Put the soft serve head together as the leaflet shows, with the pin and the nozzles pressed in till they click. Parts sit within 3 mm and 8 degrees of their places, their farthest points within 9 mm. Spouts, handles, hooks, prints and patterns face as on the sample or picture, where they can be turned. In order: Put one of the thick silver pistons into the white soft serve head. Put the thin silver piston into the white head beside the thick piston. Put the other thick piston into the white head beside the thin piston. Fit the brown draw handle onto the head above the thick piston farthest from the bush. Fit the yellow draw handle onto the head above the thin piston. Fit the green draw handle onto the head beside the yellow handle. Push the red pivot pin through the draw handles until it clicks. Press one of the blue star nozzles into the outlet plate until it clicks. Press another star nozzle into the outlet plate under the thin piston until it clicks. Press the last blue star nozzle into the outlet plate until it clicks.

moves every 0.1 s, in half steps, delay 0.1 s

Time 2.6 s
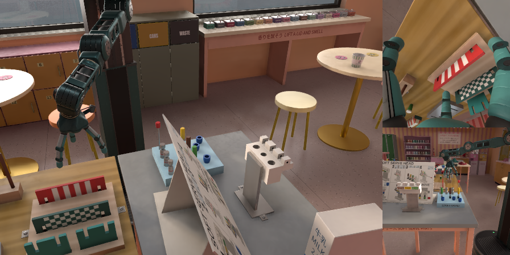C531 R403650463500600500552500415148t500416653i573542653m427542653e417575512

hold
R500496500
R500484500e500484500
R500468500e500470500
R500454500e500450500
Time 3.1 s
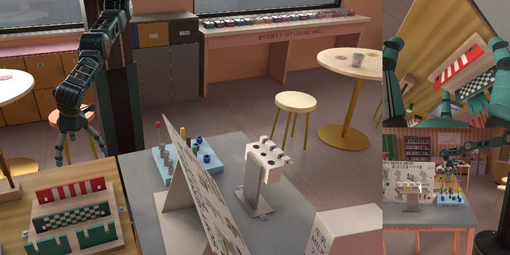C531 R403648463500600500552500415148t500416653i573542653m427542653e417574512

R500446503e498432496
R500444500e500434497
R500450500e500444497
R500458500e500456500
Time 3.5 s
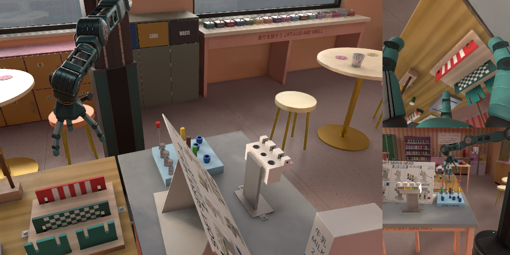C531 R403637463500600500552500415148t500416653i573542653m427542653e417562511

R500458500e500458500
R501458501e500458500
R500454503e500454500
R500454503e500458500
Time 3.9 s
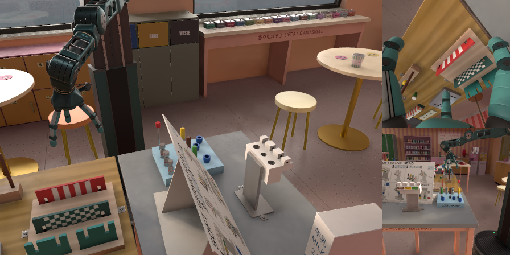C531 R403628463500600500552500415148t500416653i573542653m427542653e417553511

R500460500e500474503
R500478500e500492506
hold
hold
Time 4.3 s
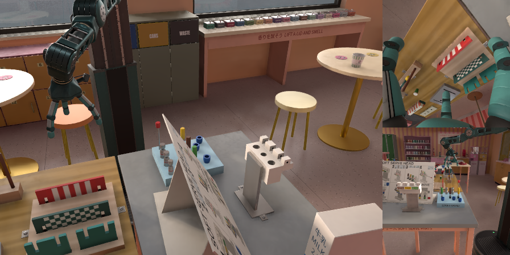C531 R403621463500600500552500415148t500416653i573542653m427542653e417547512

hold
hold
hold
R493498499500496500500t500504500i496498500m504498500
R483500498500490500500t500510500i492495500m508495500
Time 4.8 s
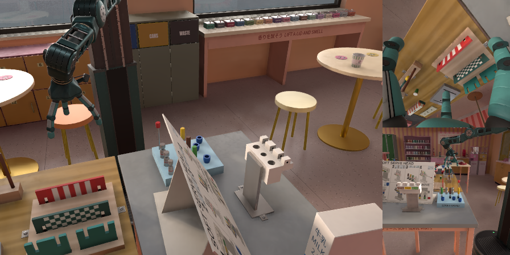C531 R403621463500600500552500415148t500416653i573542653m427542653e417547512

R466506495500480500500t500511500i490494500m510494500e487516507
R453512494499472499500t500509500i491495500m509495500e482534510
R445522497499466501500t500507500i491495500m509495500e479562519
R441528504499462501500t500505500i491495500m509495500
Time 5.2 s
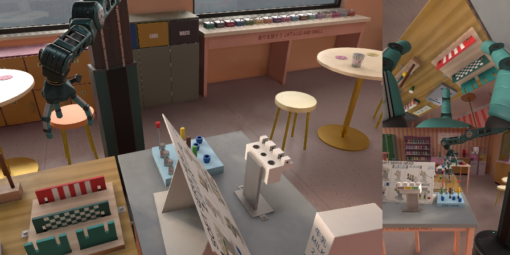C531 R397623462500600500563499422127t500428653i562536653m438536653e415551513

R444532518500462503500t500505500i491495500m509495500
R448532531502464504500t500506500i491495500m509495500
R459532546502466504500t500508500i490495500m510495500
R466528556500466503500t500508500i490494500m510494500
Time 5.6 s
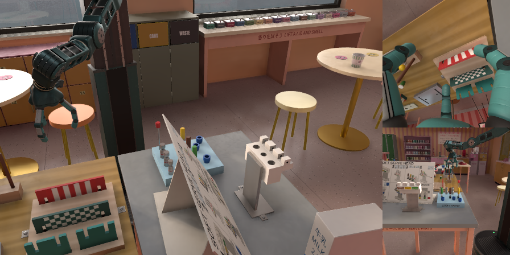C531 R386629465499600500581501441105t500435653i551529653m449529653e411569520

R470522569499468504500t500508500i490494500m510494500
R473516574499468504500t500508500i490494500m510494500
R474510583497468506500t500508500i489494500m511494500
R474504588494468506500t500509500i489494500m511494500
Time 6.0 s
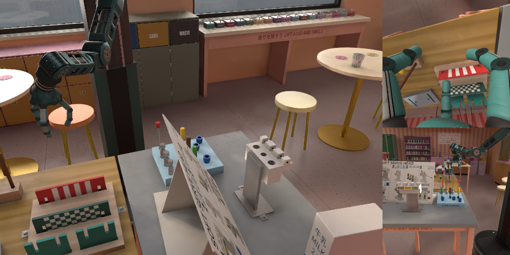C531 R379634478497600499592503461079t500446653i539522653m461522653e411590535

R472500595493466507500t500512500i489494500m511494500
R468496597495464509500t500512500i495497500m505497500
R467494598496462510500t500513500i495497500m505497500
R468496597495460511500t500513500
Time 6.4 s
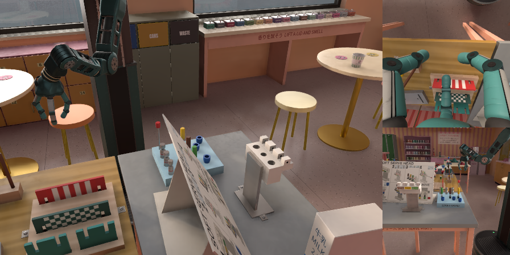C531 R373634497493600494599506484052t500460653i527516653m473516653e412605556

R472498587495464511500t500506498i490495497m510494497
R478498575496470510500t500502499i499499499m501499499
R484498554499478507500t500502500
R491500536499486504500i503502501m497502501
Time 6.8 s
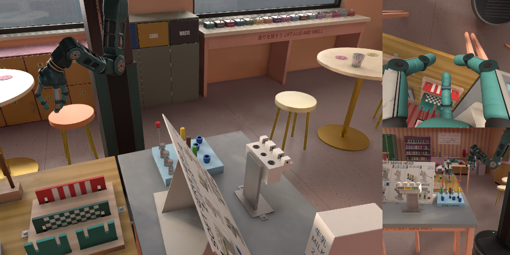C531 R367634515488599488599513509035t500470652i521512651m480512651e414613576

R496502516
R499502504499498501500
R500500500
hold
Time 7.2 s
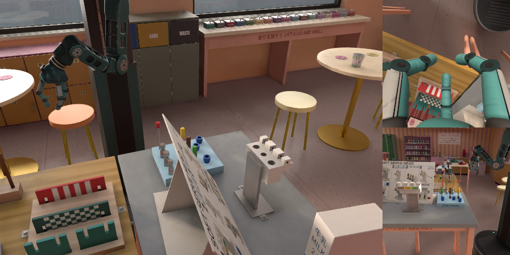C531 R366634520487598486598516515038t500472652i523514652m477514652e416614581

B500500501
B500500507
B500500518
B500500533
